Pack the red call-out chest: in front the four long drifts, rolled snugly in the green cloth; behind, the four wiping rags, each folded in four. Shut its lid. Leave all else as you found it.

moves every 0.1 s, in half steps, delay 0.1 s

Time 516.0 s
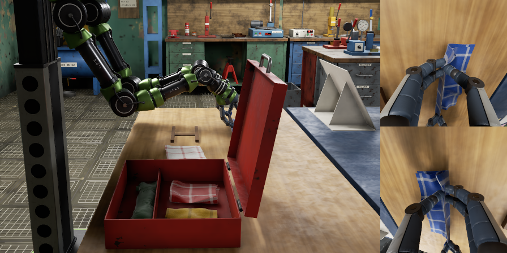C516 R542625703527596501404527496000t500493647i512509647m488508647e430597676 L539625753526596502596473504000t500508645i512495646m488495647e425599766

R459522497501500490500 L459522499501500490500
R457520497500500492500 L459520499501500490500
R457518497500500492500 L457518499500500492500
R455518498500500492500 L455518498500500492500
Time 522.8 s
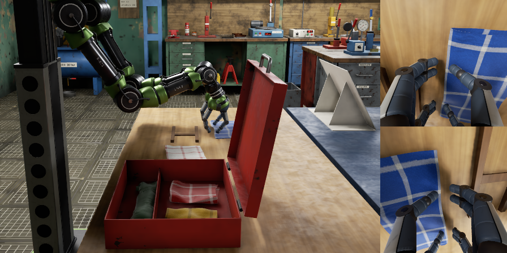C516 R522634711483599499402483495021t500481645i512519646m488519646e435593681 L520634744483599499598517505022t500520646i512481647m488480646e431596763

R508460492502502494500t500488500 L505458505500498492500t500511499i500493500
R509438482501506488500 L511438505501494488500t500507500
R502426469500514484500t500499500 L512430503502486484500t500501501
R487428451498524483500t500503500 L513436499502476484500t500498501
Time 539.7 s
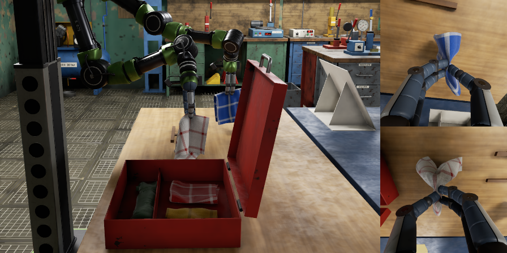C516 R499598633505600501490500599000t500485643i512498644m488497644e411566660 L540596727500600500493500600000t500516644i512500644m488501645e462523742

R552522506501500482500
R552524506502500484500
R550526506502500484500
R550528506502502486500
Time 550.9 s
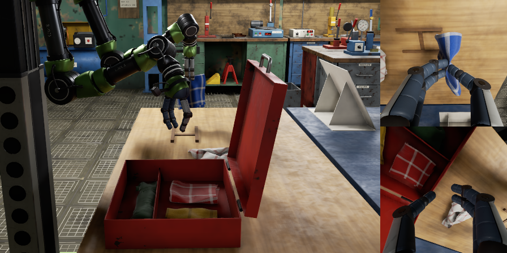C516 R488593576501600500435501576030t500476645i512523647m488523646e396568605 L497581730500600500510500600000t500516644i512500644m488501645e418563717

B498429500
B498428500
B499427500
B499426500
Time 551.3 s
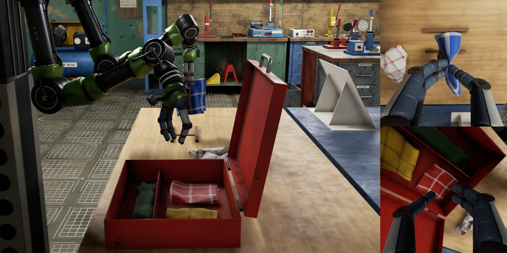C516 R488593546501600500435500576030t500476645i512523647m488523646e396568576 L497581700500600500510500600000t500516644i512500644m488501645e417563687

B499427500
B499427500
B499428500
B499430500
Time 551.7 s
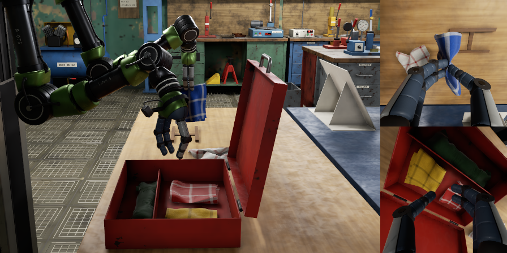C516 R488593515501600500435500576030t500476645i512523647m488523646e396568545 L497581669500600500510500600000t500516644i512500644m488501645e417563656

B499432500
B499434500
B499437500
B499441500
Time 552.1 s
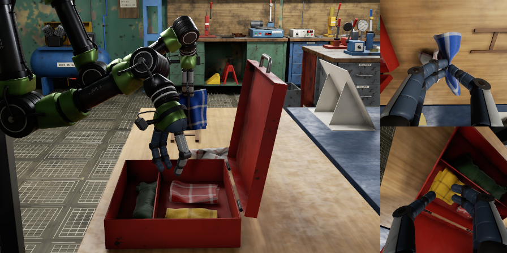C516 R487593487501600500435500576030t500476645i512523647m488523646e396568516 L496581641500600500510500600000t500516644i512500644m488501645e417563628

B499444500
B499448500
B499452500
B499457500
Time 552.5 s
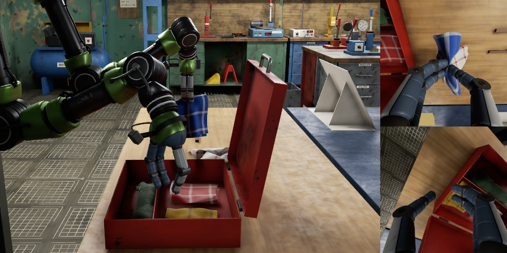C516 R487593464501600500435500576030t500476645i512523647m488523646e395568493 L496581618500600500510500600000t500516644i512500644m488501645e417563604

B499462501
B499467501
B500472500
B500478500
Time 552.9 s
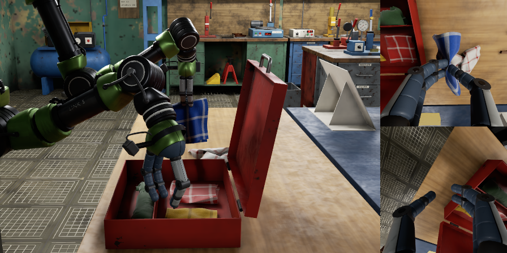C516 R487593449501600500435500576030t500476645i512523647m488523646e395568476 L496581602500600500510500600000t500516644i512500644m488501645e416563588

B500484500
B500489500
hold
hold
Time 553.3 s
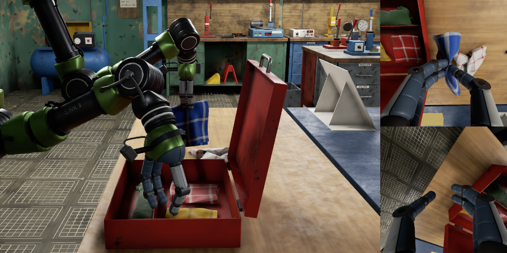C516 R487593442501600500435500576030t500476645i512523647m488523646e395568469 L496581596500600500510500600000t500516644i512500644m488501645e416563580

hold
hold
hold
hold
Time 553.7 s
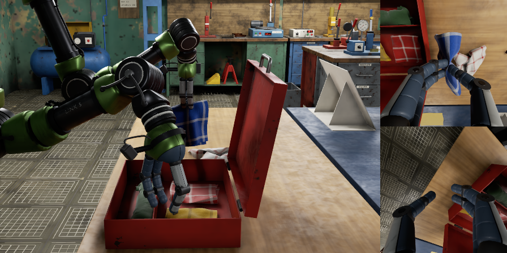C516 R487593443501600500435501576030t500476645i512523647m488523646e395568468 L496581597500600500510500600000t500516644i512500644m488501645e416563580

hold
hold
hold
hold
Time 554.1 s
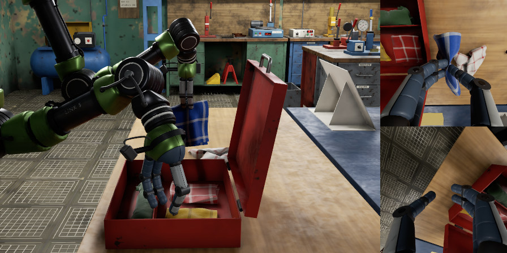C516 R487593443501600500435500576030t500476645i512523647m488523646e395568468 L496581596500600500510500600000t500516644i512500644m488501645e416563580

hold
hold
hold
hold
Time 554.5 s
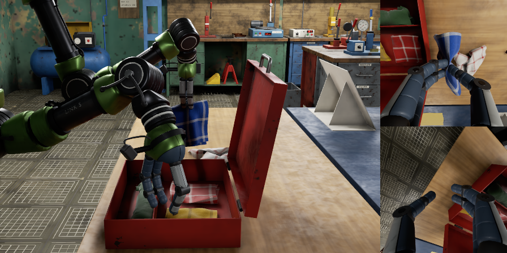C516 R487593443501600500435500576030t500476645i512523647m488523646e395568468 L496581597500600500510500600000t500516644i512500644m488501645e416563580

hold
hold
hold
hold
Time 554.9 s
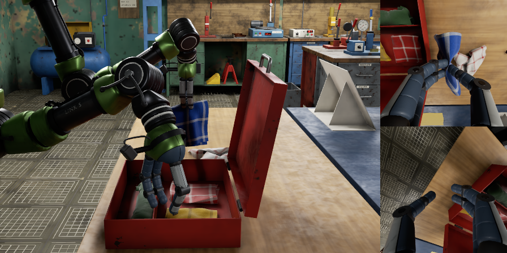C516 R487593443501600500435500576030t500476645i512523647m488523646e395568468 L496581597500600500510500600000t500516644i512500644m488501645e416563580

hold
hold
hold
hold
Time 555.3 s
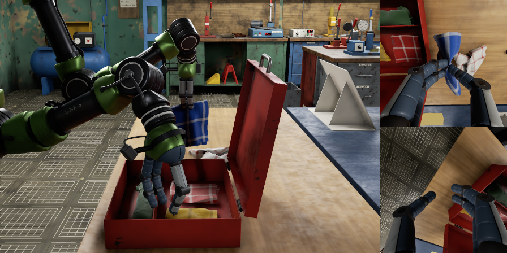C516 R487593443501600500435500576030t500476645i512523647m488523646e395568468 L496581597500600500510500600000t500516644i512500644m488501645e416563580

hold
L498508499500498500500
L501518498500494500500
L502534494500492500500
L503544490500488500500
L504548485500486500500
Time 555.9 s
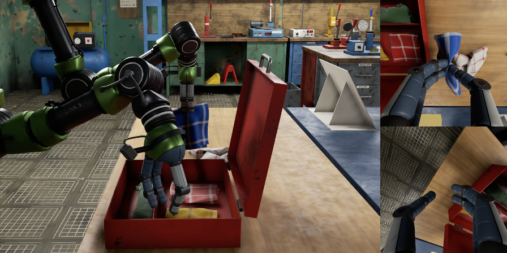C516 R487593443501600500435500576030t500476645i512523647m488523646e395568468 L496584596500600500507500600000t500516644i512500644m488501645e416564580

L503546482500486500500
L504542476502490501500
L504538472
L503534466504496499500
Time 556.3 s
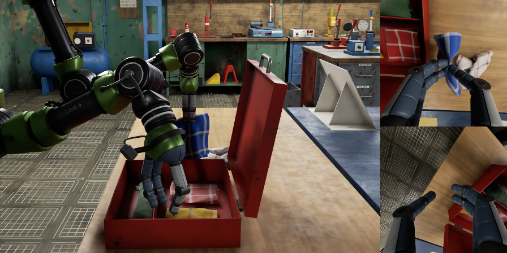C516 R487593443501600500435500576030t500476645i512523647m488523646e395568468 L497592593500600501500499600000t500516644i512500644m488501645e415564579

L503532459504498499500
L501528452504498499500
L502526449504500499500
L500522446504500499500
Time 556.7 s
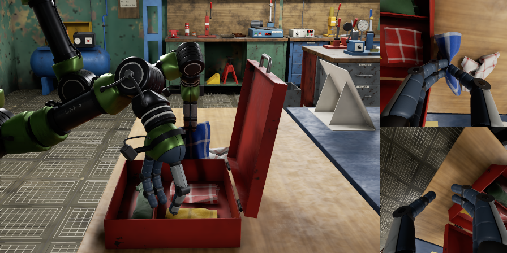C516 R487593443501600500435500576030t500476645i512523647m488523646e395568468 L498597586500600503498497600000t500516644i512500644m488501646e415564577

L500520446506500500500
L500518446506500500500
L500516446506500500500
L500512446506500500500
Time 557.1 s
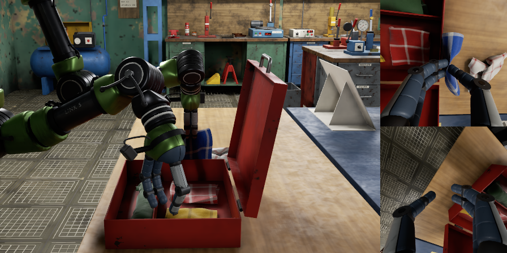C516 R487593443501600500435500576030t500476645i512523647m488523646e395568468 L498601578500600507498493600000t500516644i512500644m488501646e415564574

L500512446506500500500
L500512448508500500500
L499516450508500500500
L499520452508500500500
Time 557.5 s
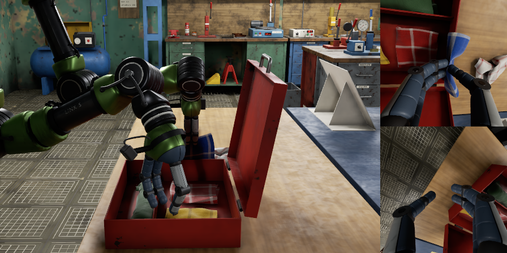C516 R487593443501600500435500576030t500476645i512523647m488523646e395568468 L499603569500599511498489599000t500516644i512500644m488501646e417563571

L499524452508500500500
L498528454508500500500
L498532456508500500500
L497536458506500500500
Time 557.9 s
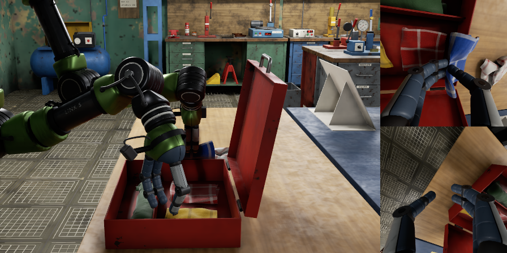C516 R487593443501600500435500576030t500476645i512523647m488523646e395568468 L499607562500599516498484599000t500516644i512500644m488500646e419562567

L499538460506500500500
L500538463506500500500
L499540465508500500500
L499542466508502500500
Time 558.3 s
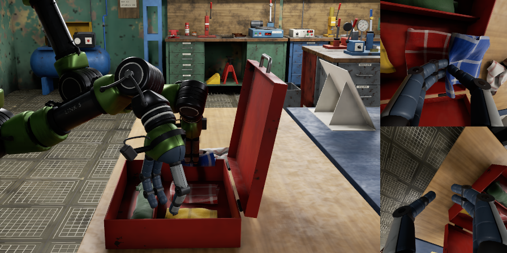C516 R487593443501600500435500576030t500476645i512523647m488523646e395568468 L499614555500598520498480598000t500516644i512500644m488500646e421560564

L499542466506502500500
L499540465506500500500
L498538464506500500500
L499534460506500500500
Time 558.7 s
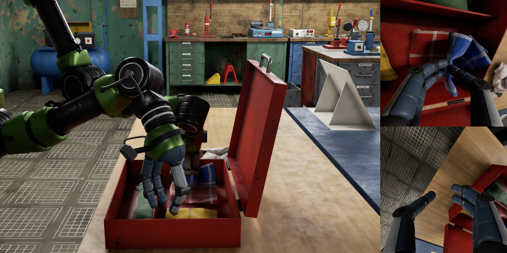C516 R487593443501600500435500576030t500476645i512523647m488523646e395568468 L499621549499597524499476597000t500516644i512500644m488500646e424558560

L499532460506500500500
L500528456
L498526456
L499520460
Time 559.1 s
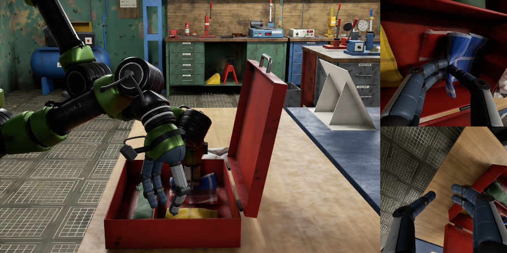C516 R487593443501600500435500576030t500476645i512523647m488523646e395568468 L499626543499596528499472596000t500516644i512500644m488500646e428555555

L498514468
L499506481
hold
hold
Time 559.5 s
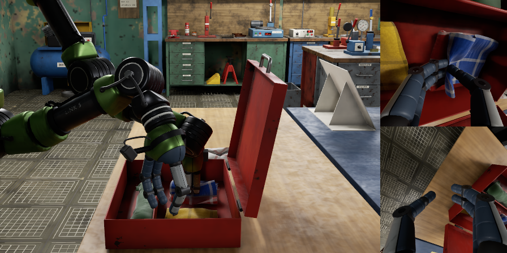C516 R487593443501600500435500576030t500476645i512523647m488523646e395568468 L499628538500596528499472596000t500516644i512500644m488500646e431551550

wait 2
L498500501t500489496i500505498m500508496
Lt500495499i500495501m500497499
Lt500502501i500485502m500485501
Lt500505502i500482502m500482501
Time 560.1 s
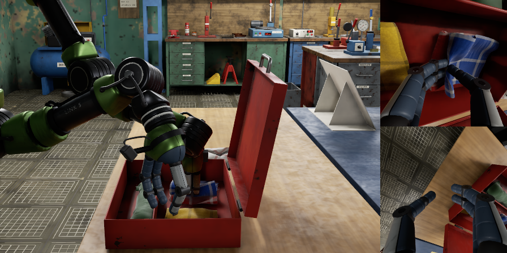C516 R487593443501600500435500576030t500476645i512523647m488523646e395568468 L499629537499596528499472596000t500515644i512499645m488499646e432551550

Lt500507502i500484501m500483501
Lt500504501i500492501m500491500
L499498498
L497498495
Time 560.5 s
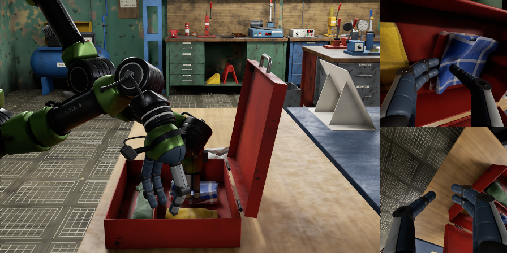C516 R487593443501600500435500576030t500476645i512523647m488523646e395568468 L499629537500596528499472596021t500520646i512482646m488481647e432551550

L499496487498500499500
L499496481496500499500
L498492477492500500500
L498492477490500499500
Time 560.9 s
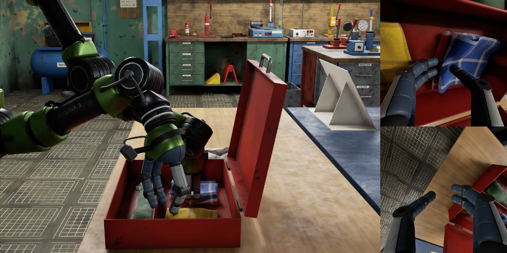C516 R487593443501600500435500576030t500476645i512523647m488523646e395568468 L500628535500596527499473596022t500520646i512481647m488481646e432550549

L497492482
hold
hold
hold
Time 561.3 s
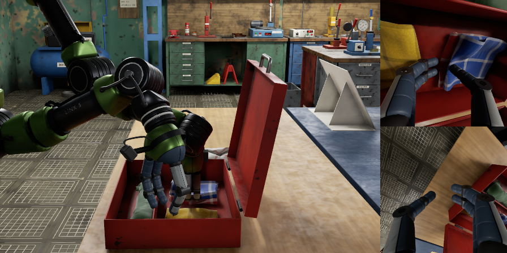C516 R487593443501600500435500576030t500476645i512523647m488523646e395568468 L499627532500597523499477597022t500520646i512481647m488481646e432550549

hold
L496492505496500501500
L495484509494500500500
L492476514490500499500
L488470520485500500500
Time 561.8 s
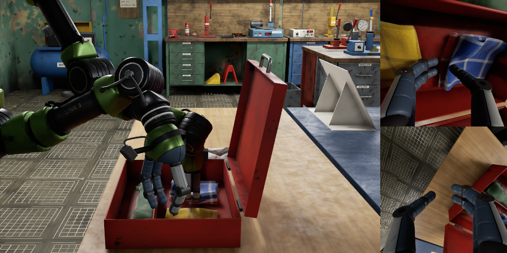C516 R487593443501600500435500576030t500476645i512523647m488523646e395568468 L499627532500598521499479598022t500520646i512481647m488481646e431551550

L483472524484500500500
L480476526484500500500
L475484528484500500500
L473490530484500500500
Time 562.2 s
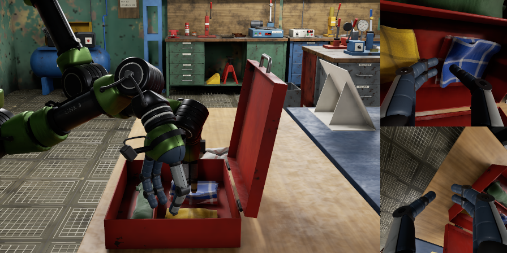C516 R487593443501600500435500576030t500476645i512523647m488523646e395568468 L497622535500599513499487599022t500520646i512481647m488481646e425556556

L468494533484500500500
L466496534484500500500
L467498530484500500500
L470500525485500500500
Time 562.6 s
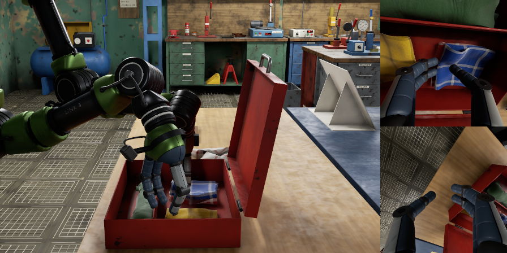C516 R487593443501600500435500576030t500476645i512523647m488523646e395568468 L493621540500600504499496600022t500520646i512481647m488481646e418561562

L479506515485500500500
L484514506487500501500
L491526495490500499500
L492536492492500500500
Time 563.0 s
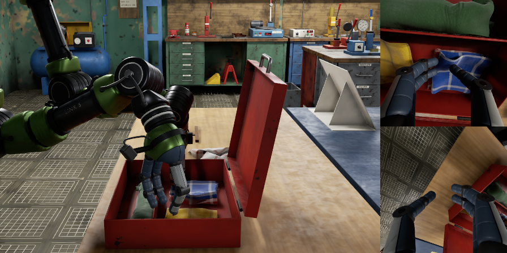C516 R487593443501600500435500576030t500476645i512523647m488523646e395568468 L489622542500600495499505600022t500520646i512481647m488481646e412564566

L493538488492500500500
L496536486
L497528487494500498500
L499522489
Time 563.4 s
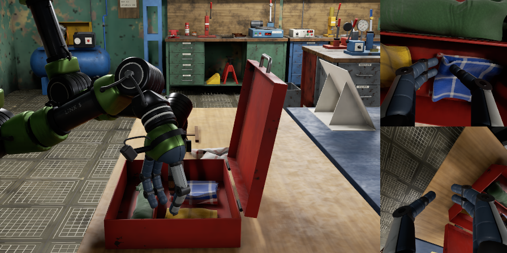C516 R487593443501600500435500576030t500476645i512523647m488523646e395568468 L488628540500600491499509600022t500520646i512481647m488481646e412564567

hold
hold
L498502499
hold
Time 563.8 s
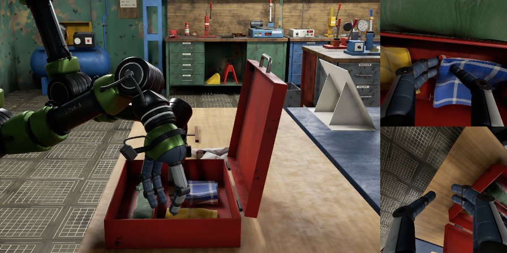C516 R487593443501600500435500576030t500476645i512523647m488523646e395568468 L488631539500599490499510599023t500520646i512481647m488481646e412564567

hold
hold
Lt500499500
hold
hold
L496500499
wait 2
L498498499
hold
R498498508500498500500t500497500i500504500m500504500 L500490500t500508500i500492500m500493501
R501498519500492500500 L500476500502500501500t500509500
R502500536500484500500t500497500i500503500 L500456500t500509499m500494500
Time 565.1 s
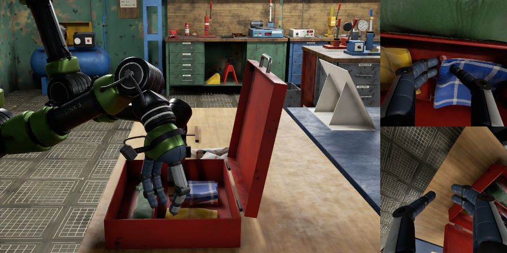C516 R487593443501600500435500576031t500475645i512523647m488523646e395568468 L488631539500599490499510599025t500521646i512480647m488480646e412564567

R506502554500476500500 L500436500506500502500t500504500
R507504566500472500500 L501426504506506500500t500500499i500499500
R508504577500470500500 L501426511508520500500t500498500
R509506581500470500500 L502432521509532498500
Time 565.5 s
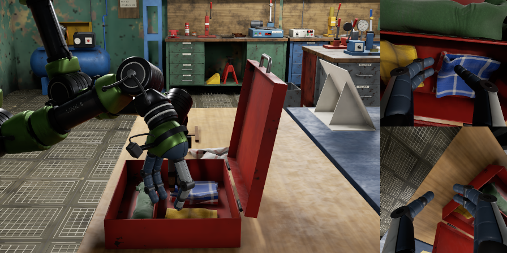C516 R488594450500600500427500568037t500472646i512526647m488527646e394568469 L489622539500600492499508600039t500529645i512473647m488474647e412564566

R510508584500470500500 L505438535511540499500
R509508581500472500500 L506446539511542499500
R508508577500472500500 L506452539509542498500
R505508570500474500500 L504458532507544498500
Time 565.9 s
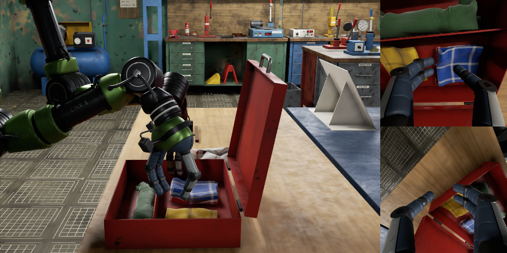C516 R490595463500600499417500555037t500472646i512526647m488527646e394568470 L490612543500600497519503598037t500527645i512473647m488474646e410564567

R505508566502476501500 L503462528504544499500
R504508561502480501500 L500466523502546499500
R502508559502480501500 L500470521500544500500
R501508556500480500500 L499474518500544500500
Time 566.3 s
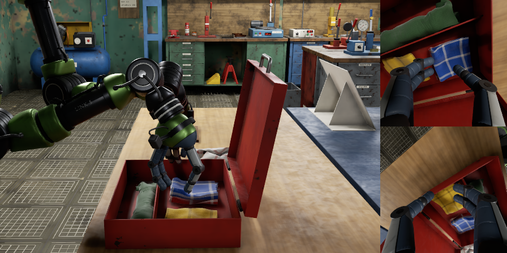C516 R491597474500600500410500543037t500472646i512526647m488527646e394568471 L490606548500600500542500591037t500527645i512473647m488474646e407566570

R500506552501480498500 L500476515500544500500
R499506549501480498500 L498480514501546498500
R500504546501482498500 L499486512501546498500
R500504544500484500500 L499490512501546498500
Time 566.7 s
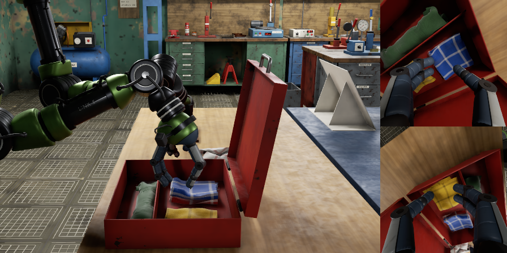C516 R492598482500600500406500533037t500472646i512526647m488527646e394568471 L491602550500600500563500577037t500527645i512473647m488474646e403567572

R502504544500484500500 L501492511500544500500
R503504542502484501500 L501492511500544500500
R501504540502484501500 L502494509498544499500
R500502537500486500500 L502496509498544499500
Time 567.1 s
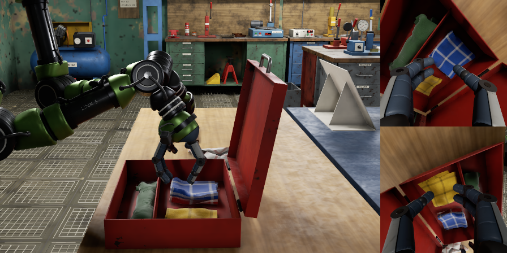C516 R492599490500600500403500524037t500472646i512526647m488527646e395568472 L491600552500600500581500559037t500527645i512473647m488474646e400567574

R501502535500486500500 L502496507500544500500
R500502531500486500500 L503496505500542500500
R499500525500488500500 L501496504500534500500
R500500516 L499498502501524498500
